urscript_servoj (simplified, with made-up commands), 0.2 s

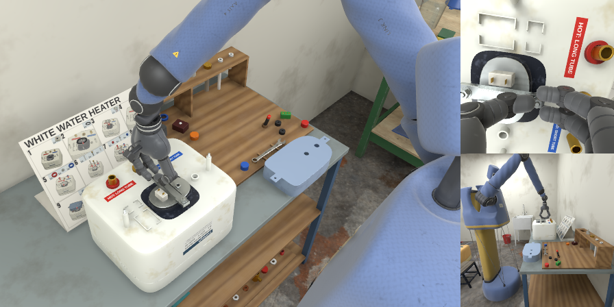R joints 136 -4 -139 109 -30 30 -170, 670 99 237, 0 -2 -100, 99 15 -1, 3, tips 0 -14 159, 15 8 159, -15 14 160. Torso joints 706. Base. Camera -12 527 1113, 50 -52 -70, -67 -74 7
servoj([2.3699, -0.0711, -2.4327, 1.8994, -0.5189, 0.5241, -2.9737])
rq_move(250)
set_thumb([0.000, -0.014, 0.159])
set_index([0.015, 0.008, 0.159])
set_middle([-0.015, 0.014, 0.160])
set_torso([0.706])
set_base([0.000, 0.000, 0.0000])

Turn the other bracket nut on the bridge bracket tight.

servoj([2.3313, -0.0351, -2.3823, 1.8865, -0.6010, 0.5183, -2.6121])
rq_move(255)
set_thumb([0.000, -0.008, 0.155])
set_index([0.015, 0.006, 0.157])
set_middle([-0.015, 0.007, 0.157])
